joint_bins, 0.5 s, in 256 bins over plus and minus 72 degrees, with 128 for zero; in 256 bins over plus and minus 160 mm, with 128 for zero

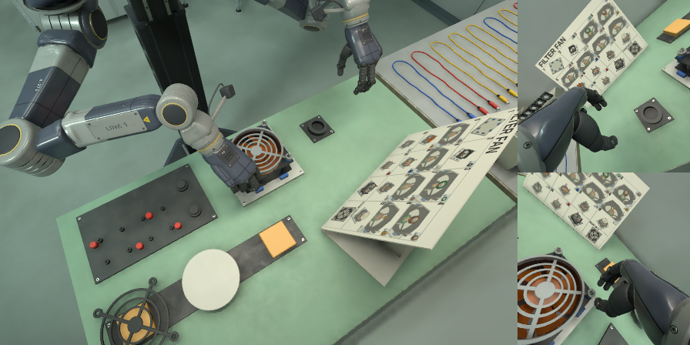R joints 33 79 -82 101 57 -70 48, 513 -33 95, -2 8 -100, 92 38 2, 22, tips 15 29 125, 24 65 125, 6 65 125, -10 40 66, -22 39 59. L joints 77 58 -52 118 59 -99 15, 423 350 146, 1 0 -100, -100 0 -1, 62, tips 15 -8 124, 23 -85 125, 6 -85 125, -10 -40 66, -22 -39 60. Torso joints 550. Base. Camera 785 -153 680, -40 24 -88, 51 86 0

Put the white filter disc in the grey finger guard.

138 131 132 104 143 136 94 57 128 128 128 128 128 128 128 128 128 128 128 128 128 128 128 128 128 128 128 128 128 128 164 128 128 128 128 128 128 128 128 128 128 128 128 128 128 128 127 128 128 128
